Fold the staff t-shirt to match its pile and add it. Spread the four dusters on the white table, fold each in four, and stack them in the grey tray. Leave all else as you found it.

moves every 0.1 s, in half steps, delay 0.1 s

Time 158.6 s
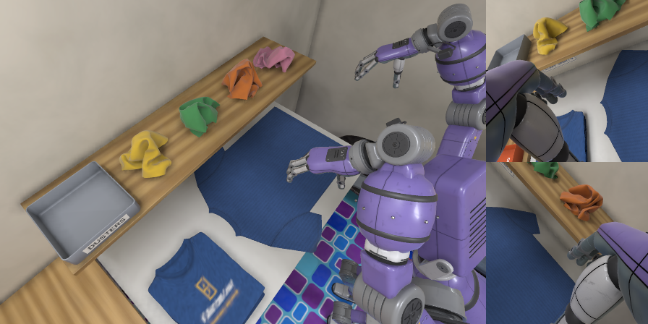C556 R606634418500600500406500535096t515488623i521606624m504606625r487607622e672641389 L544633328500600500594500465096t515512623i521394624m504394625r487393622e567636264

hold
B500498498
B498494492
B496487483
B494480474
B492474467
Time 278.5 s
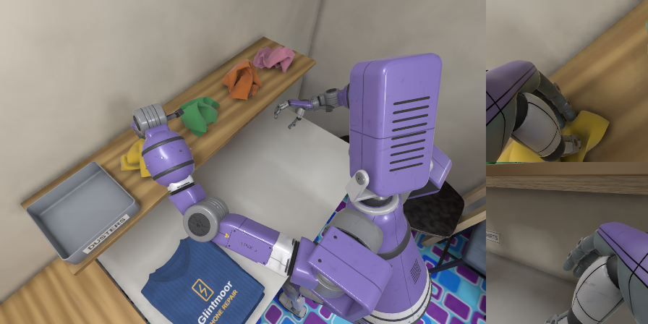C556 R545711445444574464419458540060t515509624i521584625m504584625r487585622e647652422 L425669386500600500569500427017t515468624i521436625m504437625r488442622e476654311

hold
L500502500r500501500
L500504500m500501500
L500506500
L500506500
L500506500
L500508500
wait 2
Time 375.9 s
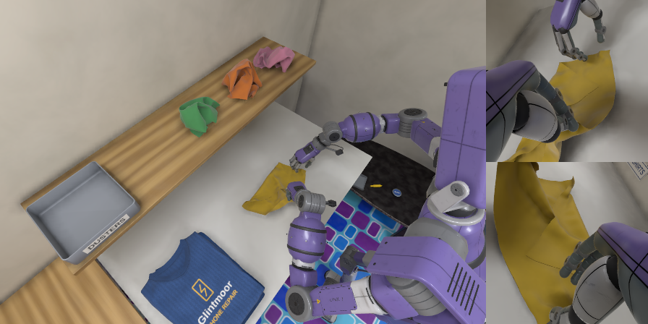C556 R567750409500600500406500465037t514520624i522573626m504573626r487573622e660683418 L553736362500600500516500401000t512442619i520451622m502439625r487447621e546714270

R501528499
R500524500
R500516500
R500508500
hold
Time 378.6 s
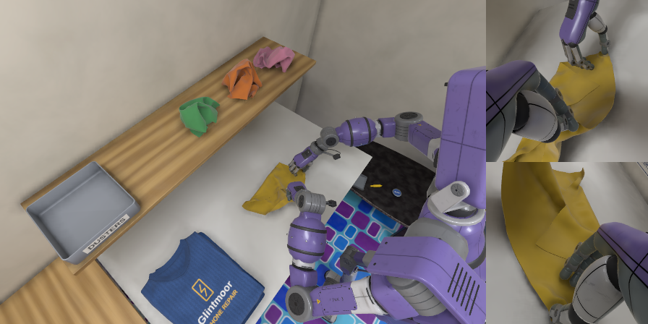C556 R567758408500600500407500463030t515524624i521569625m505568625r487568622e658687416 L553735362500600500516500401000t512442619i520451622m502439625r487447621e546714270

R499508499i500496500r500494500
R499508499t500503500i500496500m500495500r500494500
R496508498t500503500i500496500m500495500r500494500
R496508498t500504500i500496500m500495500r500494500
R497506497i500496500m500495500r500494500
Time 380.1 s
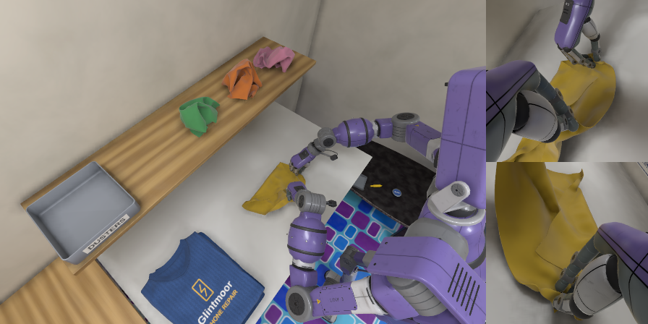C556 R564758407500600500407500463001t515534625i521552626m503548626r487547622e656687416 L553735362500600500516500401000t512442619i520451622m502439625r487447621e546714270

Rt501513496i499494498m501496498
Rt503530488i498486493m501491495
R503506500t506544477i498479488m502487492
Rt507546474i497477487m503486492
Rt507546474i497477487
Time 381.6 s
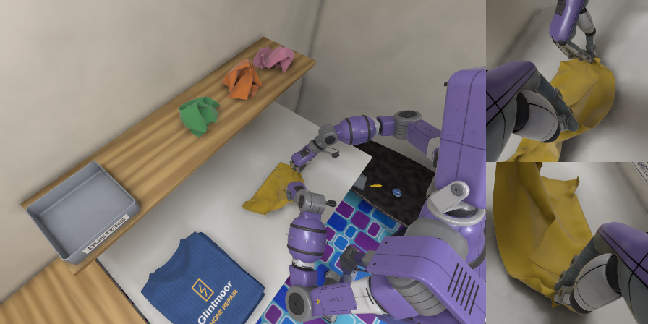C556 R564752407500600500407500463000t516540624i521550626m503547626r487547622e657686417 L553735362500600500516500401000t512442619i520451622m502439625r487447621e546714270

R499456499
R500456500
R499462499
R499474499
R500486500
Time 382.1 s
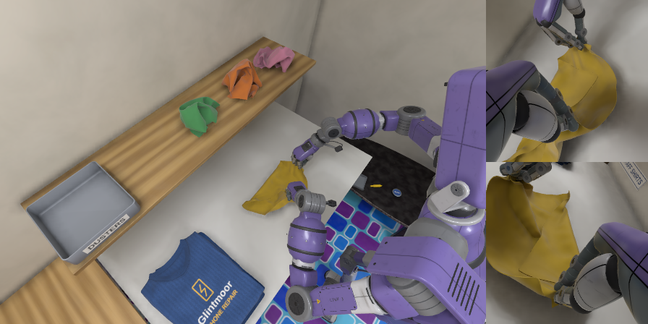C556 R563741406500600500407500463000t516540624i521550626m503547626r487547622e658681419 L553735362500600500516500401000t512442619i520451622m502439625r487447621e546714270

hold
hold
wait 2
R497488503498502504500 L490490501503500500500
R497472506498506507500 L477478502507498502500
R497454511498508510500 L462462503510498502500
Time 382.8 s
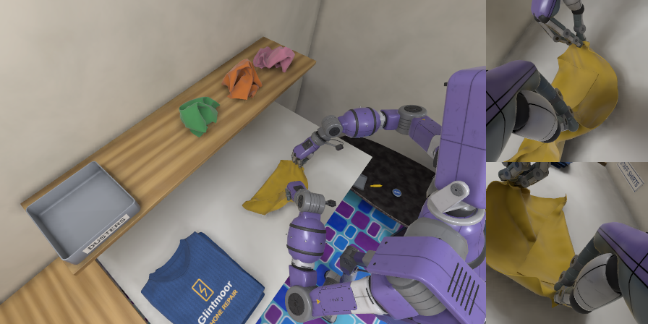C556 R563738407498600500407498464000t516540624i521550626m503547626r487547622e658681419 L552734363500600501516501401000t512442619i520451622m502439625r487447621e545714270

R497444514495510513500 L455454505513498502500
R495440515494512514500e522476506 L450448506514498503500
R494440514494512514500 L450448506514498503500
R493438515497512514500 L453448509516498502500
R491438517497512514500 L454446510516498502500
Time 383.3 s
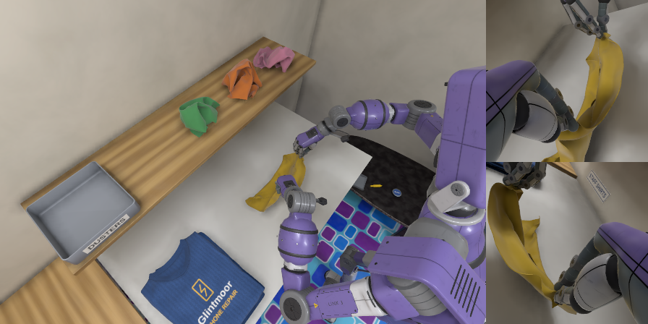C556 R562723410487599497404486474000t516540624i521550626m503547626r487547622e664676420 L540722364497599513518513402000t512442619i520451622m502439625r487447621e540710268

R490438515495512515500 L457444510515498505500
R490440512495512515500 L460444513515498505500
R490440512497512514500 L461444515516498502500
R488440514497512514500 L463444516516496502500
R486440514498512516500 L466444516515494505500
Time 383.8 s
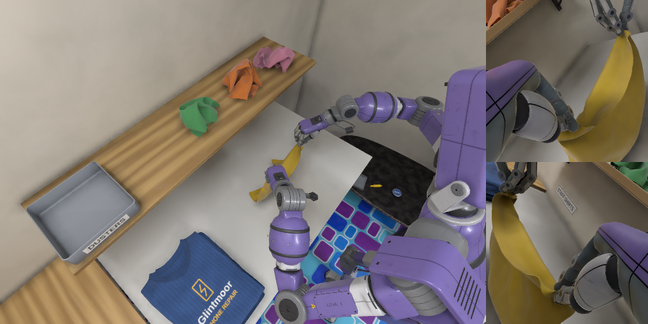C556 R558707414474596496405473485000t516541624i521550626m503547626r487547622e668672421 L529707368495596526519527406000t512442619i520451622m502439625r487447621e536705268

R487440512500512517500 L468444519515494505500
R487438515500512517500 L468440519515494505500
R487440515498510516500e504482504 L468440519515494505500
R484440515498510516500 L470442518515494505500
R483440514500512517500 L468438519515494505500
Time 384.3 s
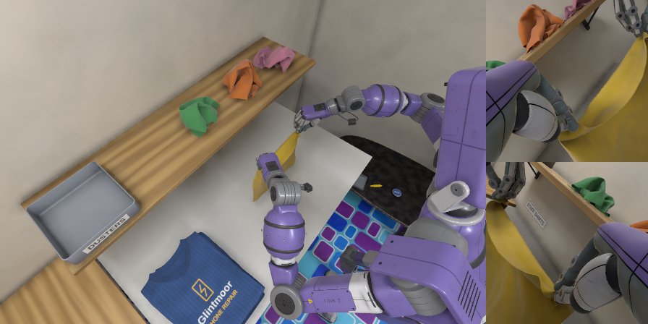C556 R554692418460592498409460495000t516541624i521550626m503547626r487547622e669669422 L520692374490592539523540411000t512442619i520451622m502439625r487447621e533702273

R483442514500512517500 L470438518515494505500
R484442515500510517500 L473440518515494505500
R486452514500508514500 L478450515514496503500
R490466510498508510500 L484464512511498503500
R494482506 L493482507
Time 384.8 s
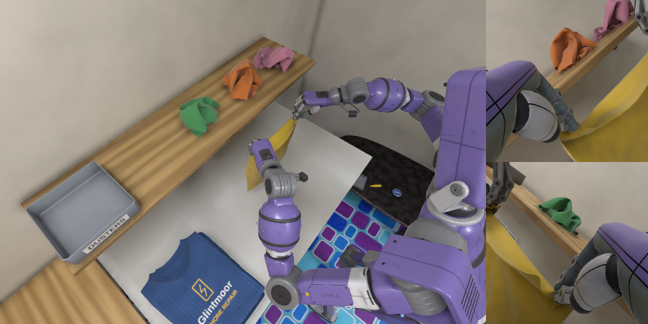C556 R550677422448585502415448503000t516541624i521550626m503547626r487547622e668667422 L514677378485586549525552418000t512442619i520451622m502439625r487447621e530698278

L497494503
R500500500501500501500
hold
hold
hold
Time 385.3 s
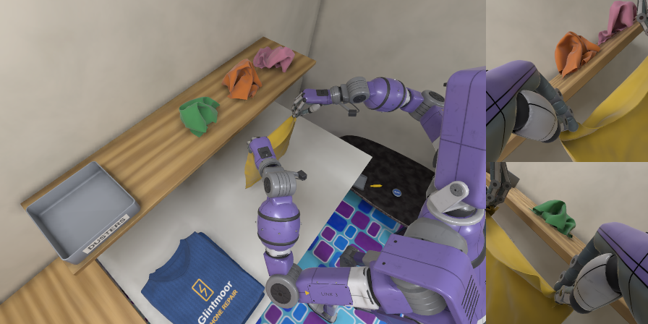C556 R549676422447585503416447504000t516541624i521550626m503547626r487547622e668667422 L513676379484585551525553419000t512442619i520451622m502439625r487447621e530697279

hold
hold
hold
hold
hold
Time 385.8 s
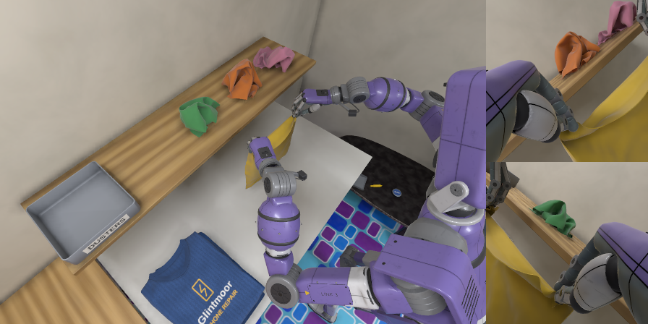C556 R549676422447585503416447504000t516541624i521550626m503547626r487547622e668667422 L513676379484585551525553419000t512442619i520451622m502439625r487447621e530698279

hold
hold
hold
hold
hold
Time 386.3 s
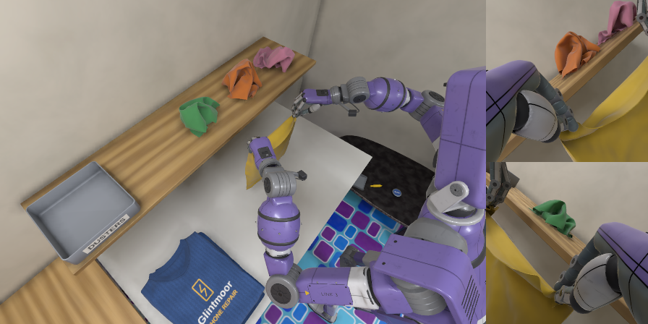C556 R549676422447585503416447504000t516541624i521550626m503547626r487547622e668667422 L513676379484585551525553419000t512442619i520451622m502439625r487447621e530698279

hold
hold
hold
hold
hold
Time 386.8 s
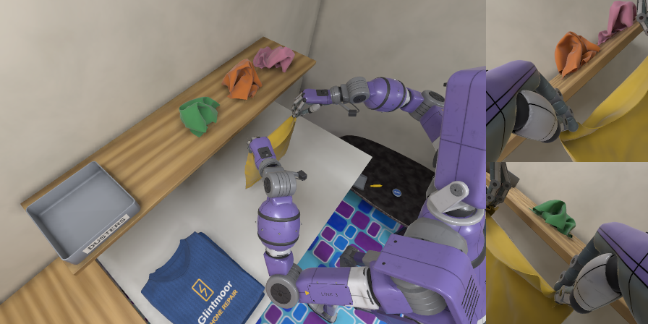C556 R549676422447585503416447504000t516541624i521550626m503547626r487547622e668667422 L513676379484585551525553419000t512442619i520451622m502439625r487447621e530698279

hold
hold
hold
hold
hold
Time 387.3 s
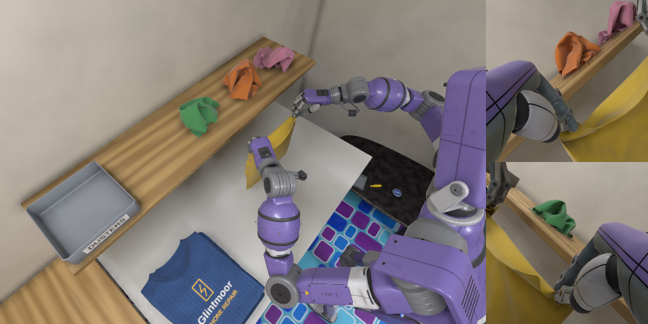C556 R549676422447585503416447504000t516541624i521550626m503547626r487547622e668667422 L513676379484585551525553419000t512442619i520451622m502439625r487447621e530698279

hold
R489502505 L487502504
R474504511 L474504511
R461510515 L460510516500498500500
R454516519 L453518520
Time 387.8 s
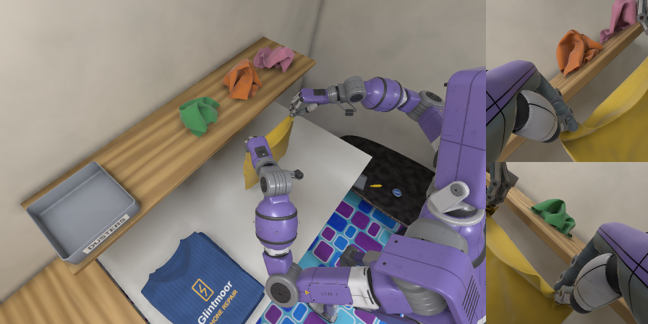C556 R546676423447585503416447504000t516541624i521550626m503547626r487547622e665667422 L510676380484585551525553419000t512442619i520451622m502439625r487447621e529697280

R456520523 L456522523
R461524526501500499500 L463524525
R470528526 L470528523
R477534522500500500500 L475534521
R488540511 L487540510
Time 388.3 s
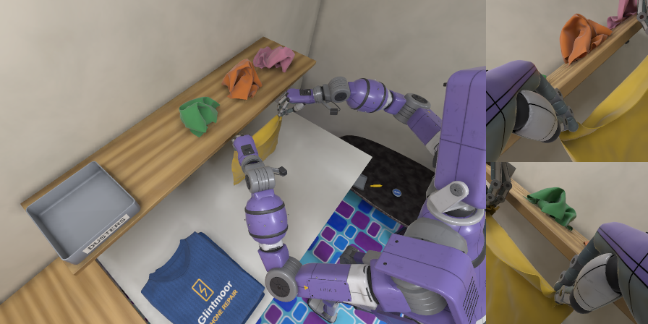C556 R536682429448585503415447504000t516541624i521550626m503547626r487547622e655670422 L499683386484585550525553419000t512442619i520451622m502439625r487447621e529696283

R501542499 L501542499
R513546488e521512496 L513546488500500500500
R520550484 L520550484
R525552479500500497500 L525552479499500499500
R530556474499500496500 L530554477496500498500
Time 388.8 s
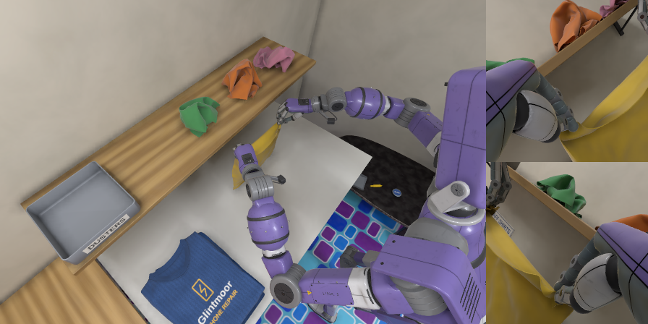C556 R538694428447585503415447504000t516541624i521550626m503547626r487547622e657674421 L501694385484585550525553419000t512442619i520451622m502439625r487447621e533702280

R536554468499500496500 L535554470494500497500
R542556466500500494500 L541556464494500497500
R542554463500500494500 L543554464494500500500
R543554461500500494500 L546554464494500500500
R543554461499500493500 L545556463494500497500
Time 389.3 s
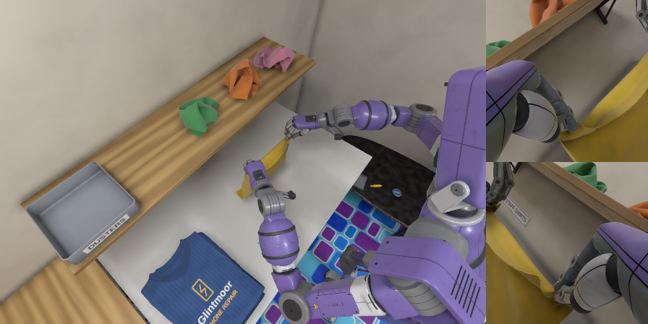C556 R548709419451587503413451504000t516541624i521550626m503547626r487547622e666679419 L511709377485587547526549417000t512442619i520451622m502439625r487447621e539709269

R545554463499500493500 L543556461494500497500
R543554464499500493500 L543554464493500498500
R542554463499500493500 L543552464493500498500
R543556461499500493500 L545554463492500497500
R543552461500500492500 L543552464492500497500
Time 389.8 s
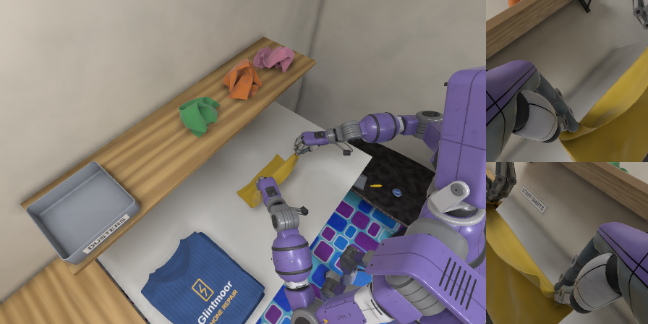C556 R559723410457590502410457505000t516541624i521550626m503547626r487547622e675684415 L523723367486590542527544414000t512442619i520451622m502439625r487447621e548715258

R543552461500498492500 L545552463492500497500
R542548463499498493500 L543548464493500498500
R543546464499500493500 L543546464492500497500
R543544464500500492500 L543544464492500497500
R543540461499500490500 L543540464492500497500
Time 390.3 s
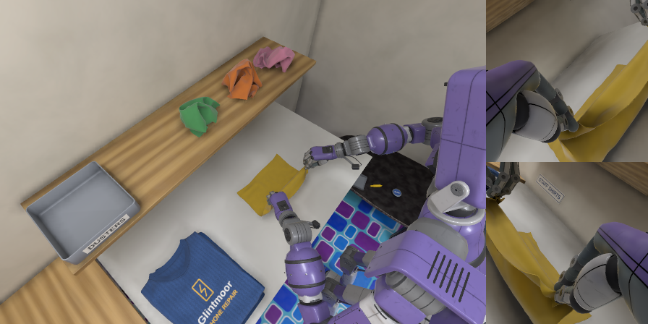C556 R571735400463593501407462504000t516541624i521550626m503547626r487547622e683687411 L534735357489593535528537412000t512442619i520451622m502439625r487447621e557717248

R542536463499500490500 L543536464492500497500
R542536463500500489500 L543536464492500497500
R542534463502500490500e522502488 L543534464492500497500
R539530466500500492500e519500491 L539532468492500497500
R535530470499500490500 L535530473490502496500
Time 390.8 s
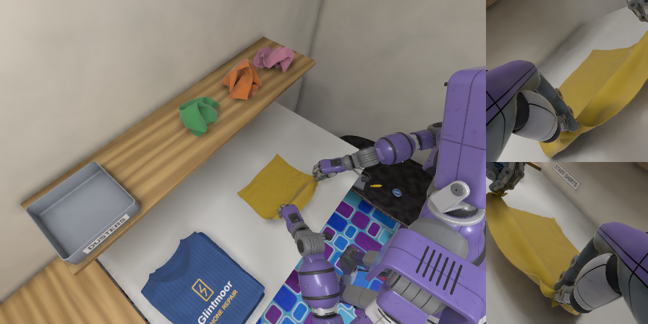C556 R582745390470596502405470504000t516541624i521550626m503547626r487547622e690689407 L545745347491595529529530409000t512442619i520451622m502439625r487447621e566718239

R529530475499500490500 L529528478492502497500
R523530481500500492500 L525528479492500497500
R517526483499500493500 L520526484493500498500
R516524485499500493500 L517526486493500498500
R512520489500500494500 L512520492493500498500
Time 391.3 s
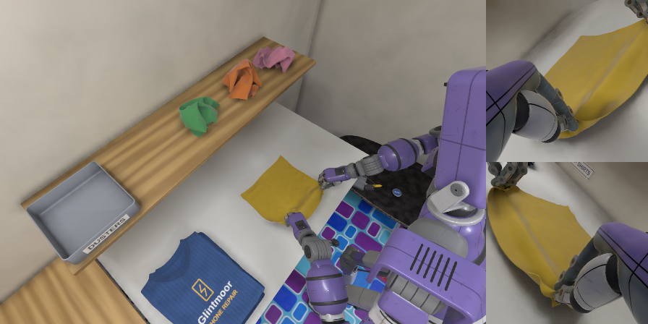C556 R589752384477597501403477504000t516542624i521550626m503547626r487547622e693691404 L552752342493597522529523407000t512442619i520451622m502439625r487447621e571717235

R506514494 L506514494
R503508497500500497500
L501504499
hold
hold
hold
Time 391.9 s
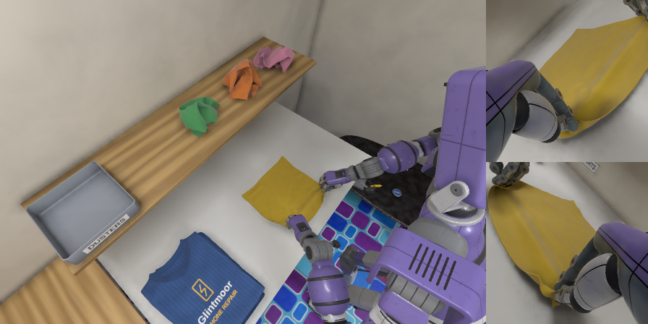C556 R590755383480598501402480504000t516542624i521550626m503547626r487547622e693692404 L553755341494598520529521407000t512442619i520451622m502439625r487447621e572718234

L499498499
R501500501 L499496496499502499500
R503502500 L497494491497504500500
R503502500500500497500 L497492491497504500500
R501500499 L497492489497504500500
R501500499 L499494490499504499500
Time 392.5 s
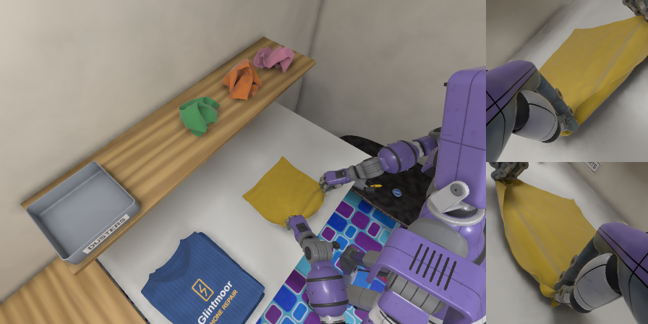C556 R591755383481598501402481504000t516542624i521550626m503547626r487547622e693692404 L553754339495598518527519406000t512442619i520451622m502439625r487447621e570716233

R504500499 L497496489499504499500
R504500499500502497500 L497498489499506499500
L496498487497506500500
R501502499500500497500 L496500490497504500500
L497500489497504500500
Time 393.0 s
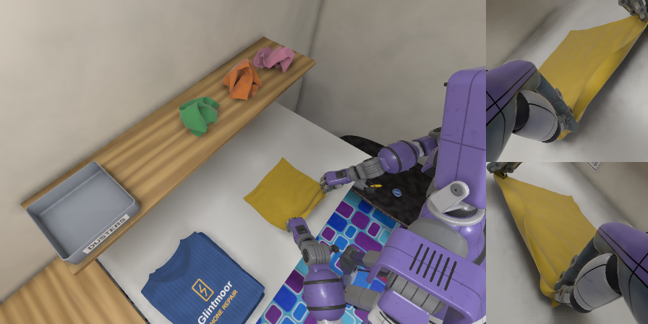C556 R591755383482598501402482505000t516542624i521550626m503547626r487547622e693692404 L552753336496598517523517404000t512442619i520451622m502439625r487447621e567713230

R503502500500500497500 L497502489497504500500
Rm503486491 L496502487497504500500
R504500502 L496504487499504499500
R503500503500500497500 L496504487499504499500
R499500501500500500500 L500498503500500500500
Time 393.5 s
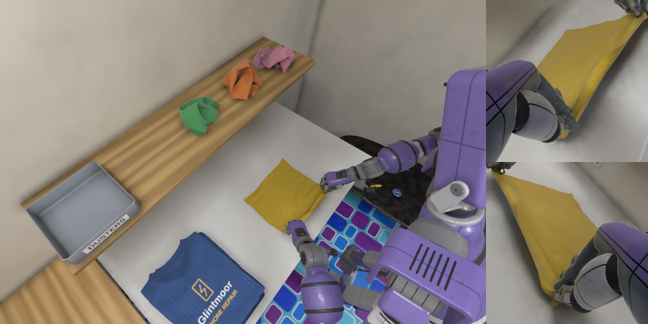C556 R592755382484599501401484505000t516542624i521550626m503548626r487547622e693692404 L552753333497599515519516403000t512442618i520451622m502439625r487447621e564710228

R497500500500500500500
R499500499
hold
hold
hold
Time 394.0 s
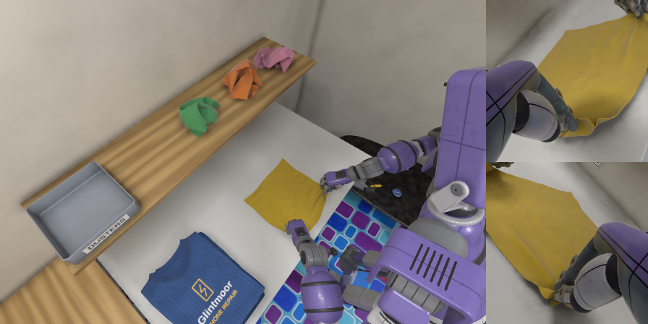C556 R592755383484599501401484505000t516542624i521550626m503548626r487547622e692692404 L552753334497599515520516403000t512441618i520451622m502441625r487447621e564710228

hold
L501502499
L501506499
R501502499 L500510497
L500512497
R501504499 L500512497
R501502499 L500508500
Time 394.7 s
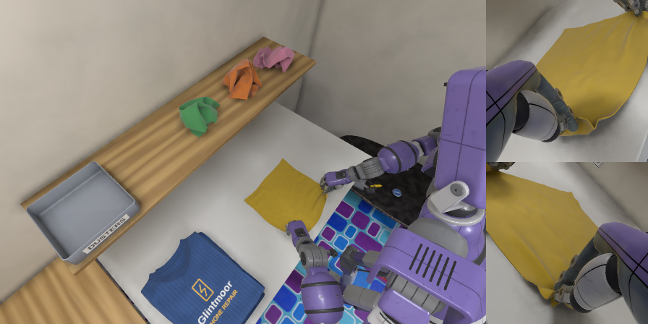C556 R592755382484599501401484505000t516542624i521550626m503548626r487547622e692692404 L552755333497599515520516403000t512441618i520451622m502441625r487447621e564710228

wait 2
L500500500
hold
Rt505540476i497473486 Lt508476483i499515492
Rt503528485i498484492m501495495r500506500 Lt506489493i500506497m502506497r500495501
R500498500t500502497i500504498m500513500r500514501 L500498500t503516504i500490502m501495500r500487501
R500496500t499481501i500518501m500521500r499522500 L500496500t503530506i500481503m500489500r500483500
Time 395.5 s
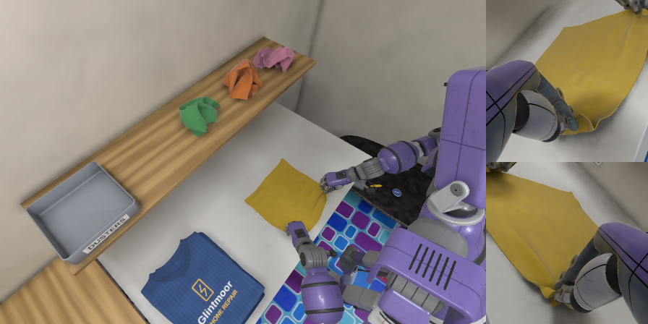C556 R592756382484599501401484505000t516542624i521552626m503549626r487550622e692692404 L552756333497599515520516403000t513441618i521450622m503441625r487444622e565710228

R500496500t499477501i500521499m501518500r500516500 L500496500t502535507i500480503m500488501
R500496500t499477501i500519499m501515499r501509499 L500496500t503532506i501479504m501491501r500492500
R500496500t500491500i500508499m501507499r501506499 L500494500i500491501r500496500
R500494500t500499500i500501500m500503500 L500492500t500506500
R501492501r500503500 L500492500
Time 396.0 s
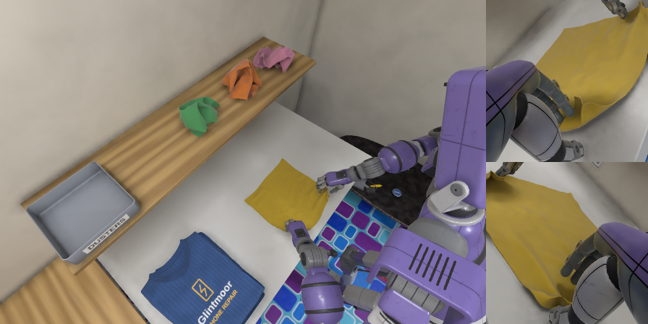C556 R592755382484599501401484505039t515519624i521574625m504573625r488571621e693691404 L552754333497599515520516403034t515477624i522428626m504428625r487428622e564710228

R501492501 L500492500
R500490500 L500490500
R499486499 L500486500
R500480500 L500482500
R500474500 L500476500
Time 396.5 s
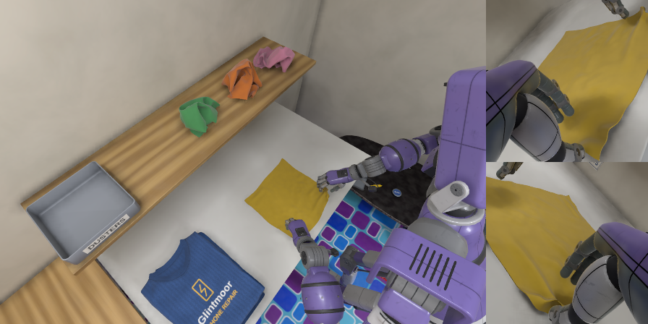C556 R592752382484599501401484505036t515521624i521573625m504573625r488573622e693690405 L552751333497599515520516403036t515479624i521428626m504428625r487427622e564709228

R500468500 L500470500
R500466500 L500466500
R500468500 L500466500
R500480500 L500478500500502500500
R500492500 L500492500
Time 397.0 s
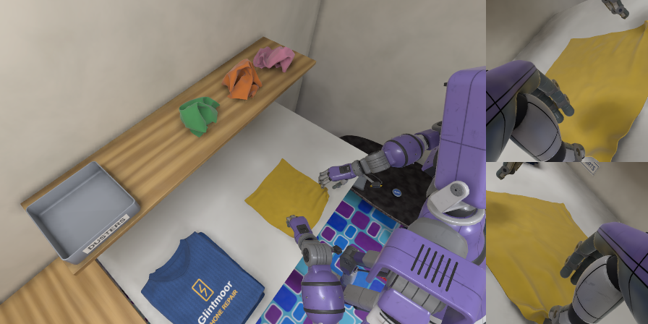C556 R592744382484599501401484505036t515521624i521573625m504573625r488573622e693686407 L552743333497599515520516403036t515479624i521428626m504428625r487427622e561708228

hold
hold
R494500506500506497500 L494500506497494500500
R488502511499512496500 L488500511496486498500
R481502518497520494500 L478502518494478497500
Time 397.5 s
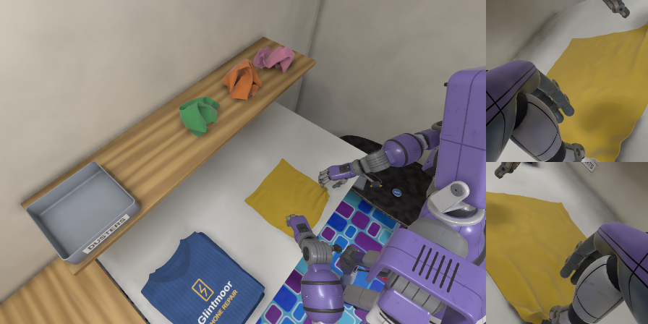C556 R591743383485599501401485507036t515521624i521573625m504572625r488573622e693687407 L551743334497599514522515403036t515479624i521428626m504428625r487427622e560708229

R477504522499526493500 L473504523493474496500
R474504525499530493500 L471506525492472497500
R474506525497530491500 L471508525492470497500
R474508525497530491500 L473508523492470497500
R473508523497528491500 L473508523492470497500
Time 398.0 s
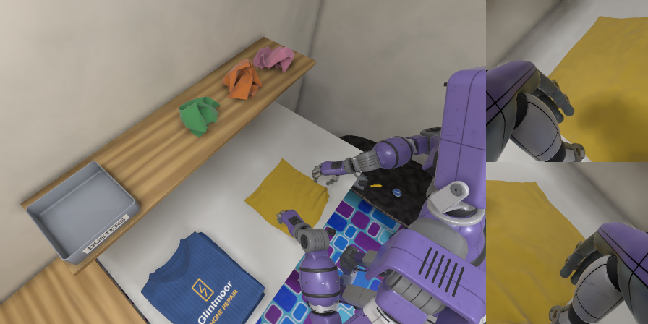C556 R586744389492600501405492531036t515521624i521573625m504572625r488573622e685695405 L545745340498600507545507411036t515479624i521428626m504428625r487427622e563717241

R473510523497528491500 L473510523492470497500
R473512523497528491500 L471512525492472497500
R473514523499526493500 L471514525494474497500
R473514523500524494500e458520493 L473514523496476498500
R473518523500522497500 L473518523497478500500
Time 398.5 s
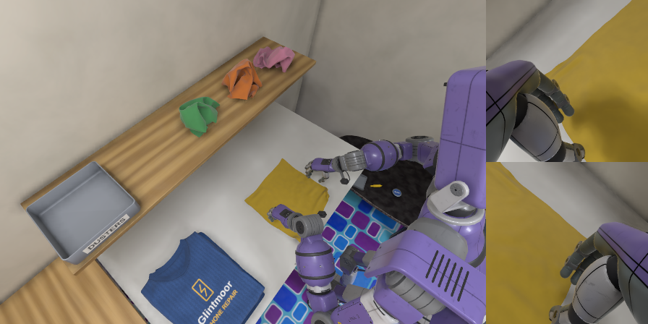C556 R579748395499600500415500553036t515521624i521573625m504572625r488573622e674704403 L537748345500600500566500425036t515479624i521428626m504428625r487427622e565724255

R471522525500518500500 L473522523499482501500
R477524519500514500500 L477524519500486500500
R484522515501512501500 L483524514501488501500
R490522510501508501500 L490522510501492501500
R494520506 L494520506
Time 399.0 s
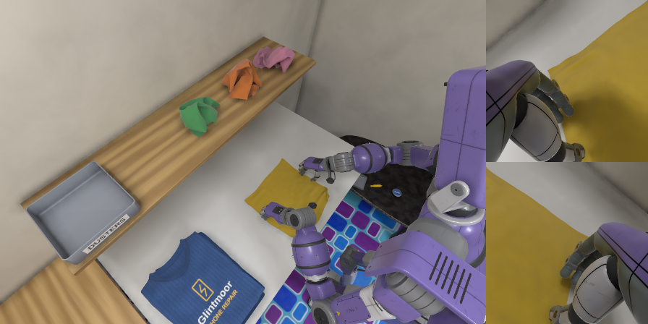C556 R573753400500600500424500565036t515521624i521573625m504572625r488573622e667708400 L532753350500600500576500435036t515479624i521428626m504428625r487427622e567726263

R496516501 L497516503
R499510501 L499510501
R500506500 L500506500
hold
hold
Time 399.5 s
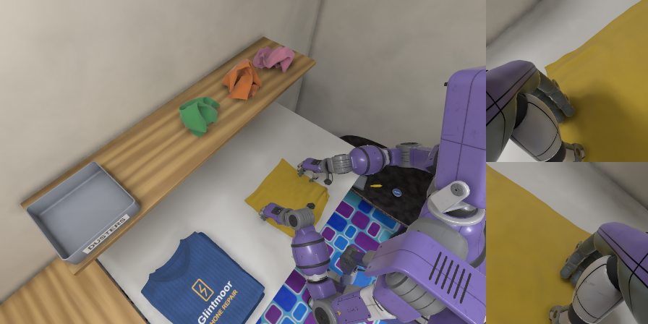C556 R572756400500600500424500565036t515521624i521573625m504572625r488573622e666710399 L531756351500600500576500435036t515479624i521428626m504428625r487427622e567726264

hold
R500502500
R500504500 L500504500
R500508500 L500508500
R500508500 L500510500
R500508500 L500508500
R500508500 L500510500
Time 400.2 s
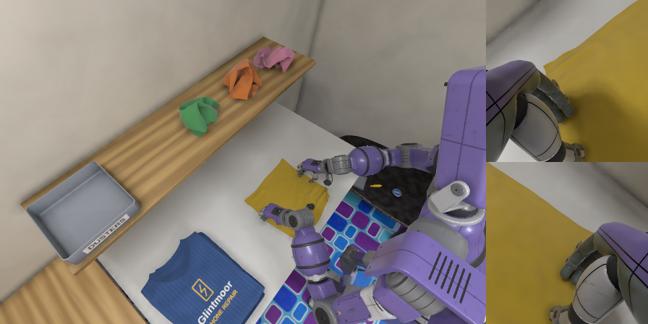C556 R572757400500600500424500565036t515521624i521573625m504572625r488573622e666710398 L531757351500600500576500435036t515479624i521428625m504428625r487427622e568726264

R500510500
Lm500499500
hold
Lm500498500
R501508499 Li499499500
Rt501501500m501500500 Lt501499500
R501506501 Lm500499501
L499508499i500499500
R500506500
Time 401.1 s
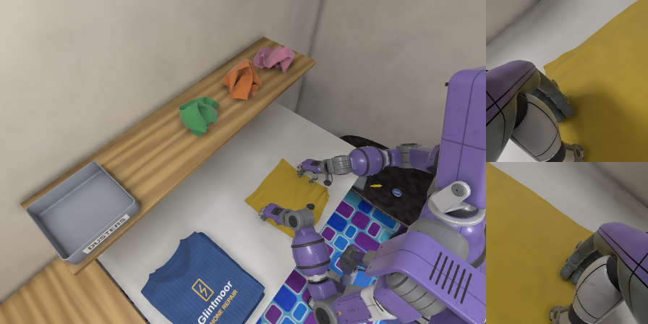C556 R572758400500600500424500565036t515521624i521573625m505572625r488573622e666710398 L531757351500600500576500435036t514479624i520428625m504428625r487427622e568726264

Rm500501501
Lt501498500
Rt500505500i500496500m499496500r500495500 Lt501495500i500504500m500504500r500505500
R500508500t500504500m499495500 Lt500495500
Rt500504500i500496500r500495500 Lt500495500i500504500m500505500r500505500
Rt500504500i500496500m500495500r500495500 Lt500495500i500504500m500504500r500505500
Ri500496500m500495500r500495500 Li500504500m500504500r500505500
